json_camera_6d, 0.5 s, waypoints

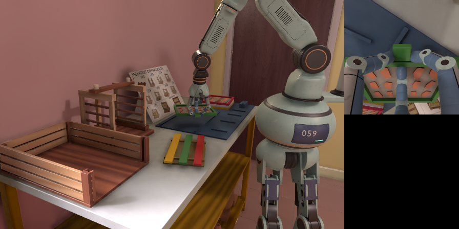R 117 -8 1240, -2 90 44, -90 -21 38, 21, tips 0 -20 145, 19 12 145, -11 7 145. Base. Camera 1253, 2 -96 -30
{"arm": {"position": [0.117, -0.008, 1.240], "rotation": [-0.437, 0.385, -0.813, -0.899, -0.212, 0.383], "gripper": 0.021, "thumb": [0.000, -0.020, 0.145], "index": [0.019, 0.012, 0.145], "middle": [-0.011, 0.007, 0.145]}, "base": [0.000, 0.000, 0.000]}

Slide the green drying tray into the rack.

{"arm": {"position": [0.070, 0.037, 1.112], "rotation": [0.118, 0.421, -0.900, -0.988, -0.044, -0.150], "gripper": 0.006, "thumb": [0.000, 0.006, 0.130], "index": [-0.012, -0.010, 0.121], "middle": [0.017, -0.010, 0.122]}, "base": [0.000, 0.000, 0.000]}
